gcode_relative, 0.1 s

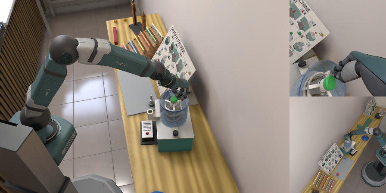R 406 -514 1069, -5 -4 -100, 61 -79 0, 0, tips 14 44 123, 24 50 126, 7 54 126. Base. Camera -386 -654 1954, 63 25 -74, 31 -95 -6

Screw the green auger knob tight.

G91 G1 X0.0 Y0.0 Z0.0 A-0.2 B0.3 C0.2 S29.9
M100 (thumb) 0.0 -7.8 -0.1
M100 (index) -0.1 6.1 -0.5
M100 (middle) 0.0 5.3 -0.2
